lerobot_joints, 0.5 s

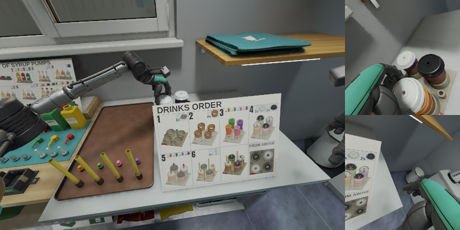R joints 76 77 -48 136 64 -101 76, 426 -284 235, 0 0 -100, 89 -46 0, 96, tips 15 -12 123, 21 106 124, 4 106 125, -13 107 122, -28 104 102. L joints 85 54 -69 96 66 -66 32, 612 209 171, 1 -5 -100, -98 20 -2, 71, tips 14 -4 124, 24 -91 125, 6 -91 125, -10 -43 57, -22 -41 52. Torso joints 224. Base. Camera 151 24 485, 73 23 -64, 27 -96 -4
{"right_j1.pos": 76.4, "right_j2.pos": 77.1, "right_j3.pos": -48.3, "right_j4.pos": 136.0, "right_j5.pos": 63.5, "right_j6.pos": -101.5, "right_j7.pos": 76.2, "right_grip.pos": 100, "right_thumb_x.pos": 15.0, "right_thumb_y.pos": -12.0, "right_thumb_z.pos": 123.1, "right_index_x.pos": 21.1, "right_index_y.pos": 105.6, "right_index_z.pos": 124.2, "right_middle_x.pos": 4.0, "right_middle_y.pos": 106.3, "right_middle_z.pos": 125.3, "right_ring_x.pos": -12.5, "right_ring_y.pos": 106.7, "right_ring_z.pos": 121.6, "right_little_x.pos": -28.1, "right_little_y.pos": 104.4, "right_little_z.pos": 102.2, "left_j1.pos": 84.8, "left_j2.pos": 53.6, "left_j3.pos": -68.9, "left_j4.pos": 95.9, "left_j5.pos": 66.2, "left_j6.pos": -66.1, "left_j7.pos": 31.7, "left_grip.pos": 74, "left_thumb_x.pos": 14.2, "left_thumb_y.pos": -4.4, "left_thumb_z.pos": 124.4, "left_index_x.pos": 23.6, "left_index_y.pos": -91.1, "left_index_z.pos": 125.3, "left_middle_x.pos": 5.9, "left_middle_y.pos": -90.8, "left_middle_z.pos": 124.9, "left_ring_x.pos": -10.0, "left_ring_y.pos": -42.6, "left_ring_z.pos": 57.1, "left_little_x.pos": -21.9, "left_little_y.pos": -41.5, "left_little_z.pos": 52.0, "t1.pos": 224.4, "forward.pos": 0.0, "left.pos": 0.0, "turn_left.pos": 0.0}

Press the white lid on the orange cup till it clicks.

{"right_j1.pos": 76.4, "right_j2.pos": 77.1, "right_j3.pos": -48.4, "right_j4.pos": 136.0, "right_j5.pos": 63.5, "right_j6.pos": -101.5, "right_j7.pos": 76.2, "right_grip.pos": 100, "right_thumb_x.pos": 14.9, "right_thumb_y.pos": -12.0, "right_thumb_z.pos": 123.1, "right_index_x.pos": 21.1, "right_index_y.pos": 105.6, "right_index_z.pos": 124.2, "right_middle_x.pos": 3.9, "right_middle_y.pos": 106.3, "right_middle_z.pos": 125.3, "right_ring_x.pos": -12.6, "right_ring_y.pos": 106.7, "right_ring_z.pos": 121.6, "right_little_x.pos": -28.1, "right_little_y.pos": 104.3, "right_little_z.pos": 102.2, "left_j1.pos": 81.9, "left_j2.pos": 54.2, "left_j3.pos": -72.1, "left_j4.pos": 95.9, "left_j5.pos": 63.5, "left_j6.pos": -60.7, "left_j7.pos": 33.2, "left_grip.pos": 59, "left_thumb_x.pos": 14.9, "left_thumb_y.pos": -11.2, "left_thumb_z.pos": 124.7, "left_index_x.pos": 23.5, "left_index_y.pos": -87.9, "left_index_z.pos": 125.6, "left_middle_x.pos": 6.0, "left_middle_y.pos": -87.9, "left_middle_z.pos": 124.8, "left_ring_x.pos": -10.1, "left_ring_y.pos": -42.8, "left_ring_z.pos": 57.1, "left_little_x.pos": -21.5, "left_little_y.pos": -41.3, "left_little_z.pos": 52.2, "t1.pos": 224.4, "forward.pos": 0.0, "left.pos": 0.0, "turn_left.pos": 0.0}
